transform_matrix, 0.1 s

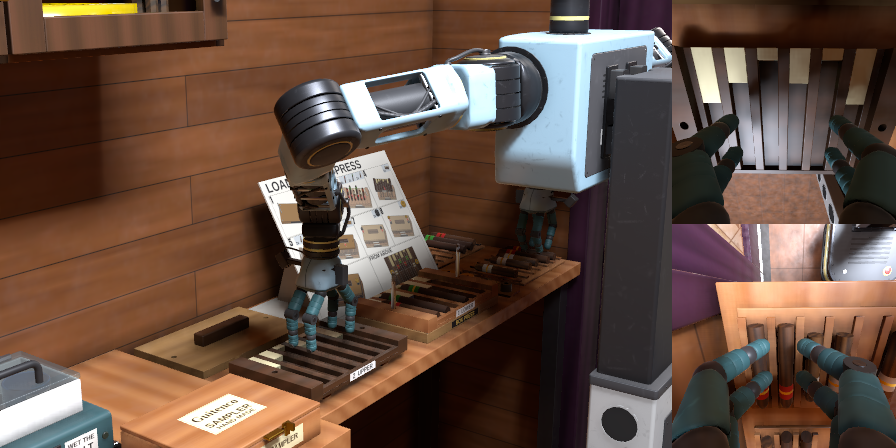R 301 -474 42, 0 0 -100, 1 100 0, 25, tips 19 -21 131, 19 20 131, -19 20 131, -19 -20 131. L 334 283 61, 0 0 -100, -1 -100 0, 86, tips 19 51 131, 19 -51 131, -19 -51 131, -19 52 131. Base. Camera -542 1417 617, 58 -78 -25, -80 -60 -1
right matrix: -1.000 0.008 0.003 0.301 0.008 1.000 0.001 -0.474 -0.003 0.001 -1.000 0.042; gripper: 0.025; thumb: 0.019 -0.021 0.131; index: 0.019 0.020 0.131; middle: -0.019 0.020 0.131; ring: -0.019 -0.020 0.131
left matrix: 1.000 -0.006 0.000 0.334 -0.006 -1.000 0.005 0.283 0.000 -0.005 -1.000 0.061; gripper: 0.086; thumb: 0.019 0.051 0.131; index: 0.019 -0.051 0.131; middle: -0.019 -0.051 0.131; ring: -0.019 0.052 0.131
base: 0.000 0.000 0.000

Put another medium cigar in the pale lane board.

right matrix: -1.000 0.008 0.003 0.302 0.008 1.000 0.001 -0.473 -0.003 0.001 -1.000 0.041
left matrix: 1.000 -0.006 0.000 0.334 -0.006 -1.000 0.004 0.283 0.000 -0.004 -1.000 0.061; thumb: 0.019 0.052 0.131; index: 0.019 -0.052 0.131; ring: -0.019 0.051 0.131
